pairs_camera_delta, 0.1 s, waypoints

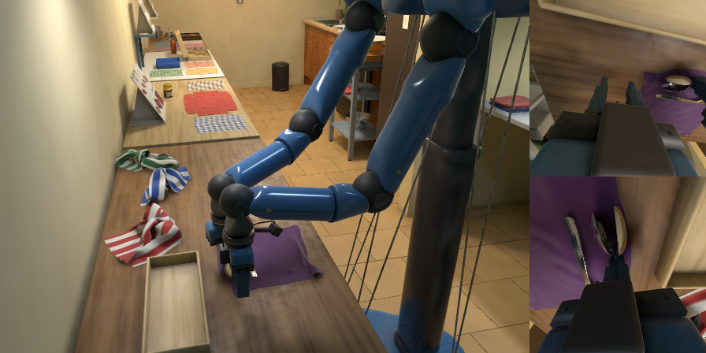R -105 232 1218, 1 91 42, -93 17 -33, 3. L -54 255 1027, 2 91 42, -20 -41 89, 35. Base. Camera 1540, -2 -91 -42

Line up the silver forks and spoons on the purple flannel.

R: position x=+0 y=+0 z=-1 rotation rx=-0.2 ry=+0.3 rz=+0.0 grip=+2 | L: position x=+0 y=+0 z=+0 rotation rx=+0.0 ry=+0.1 rz=+0.2 | base forward=+1 left=+0 turn_left=+0.0
